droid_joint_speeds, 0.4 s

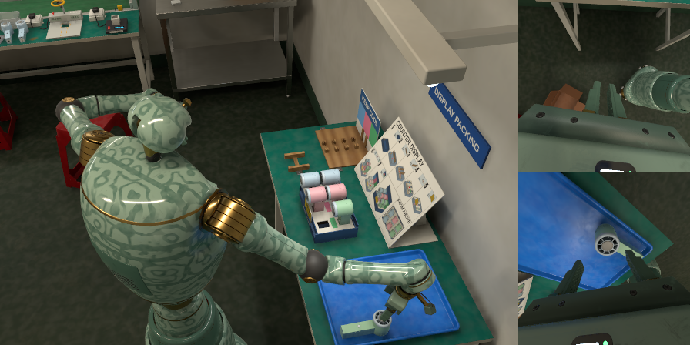R joints 31 29 63 67 56 -154 -94, 277 -638 124, -2 21 -98, -100 -1 2, 76. L joints 65 71 -77 105 -108 67 -49, 454 316 213, 22 -37 -90, -87 -50 0, 14. Torso joints 423. Base. Camera -567 -765 1489, 57 41 -71, 56 -83 -2

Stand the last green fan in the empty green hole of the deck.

[-0.06, 0.22, 0.01, -0.52, -0.02, 0.43, -0.01, 0.31, 0.00, 0.00, 0.00, 0.00, 0.00, 0.00, 0.00, 0.88, 0.000, 0.000, 0.000, 0.000]
